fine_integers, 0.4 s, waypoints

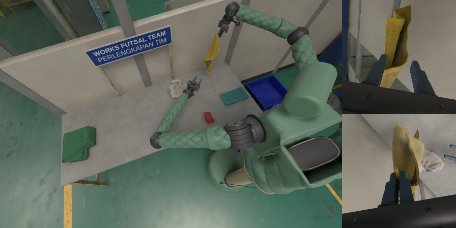R 880 -69 1358, 20 12 -97, -88 46 -13, 4. L 762 145 1051, 61 -79 -9, 79 61 0, 44. Base. Camera -75 601 2160, 46 -7 -88, -32 -94 -9
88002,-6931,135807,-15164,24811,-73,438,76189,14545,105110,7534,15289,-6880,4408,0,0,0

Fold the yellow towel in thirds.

87630,-6714,135776,-12581,26357,236,0,74860,13116,105428,6862,15506,-6286,4408,-18,-4,-5
